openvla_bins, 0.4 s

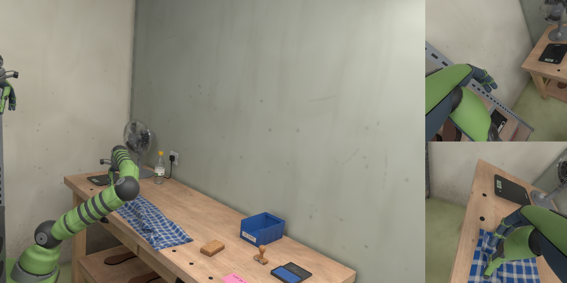R -550 259 1949, -8 99 15, -39 -17 91, 35, tips 15 16 147, 23 66 143, 6 66 144. L -962 -149 1665, -10 97 21, 19 23 -95, 118, tips 15 27 141, 23 -110 144, 6 -110 144. Camera 816, 10 -97 -21

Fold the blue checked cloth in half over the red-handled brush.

129 142 167 128 128 128 56 128 131 128 128 125 129 128 124 128 128 128 128 128 128 128 255 128 128 128 128 128 128 128 128 128
